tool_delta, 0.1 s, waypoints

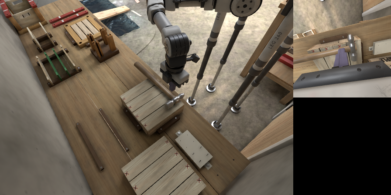R 71 568 412, 0 100 0, 60 0 -80, 0. Base. Camera 686, -6 84 54, 100 7 0

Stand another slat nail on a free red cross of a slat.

R544530507501499500501 B500500500
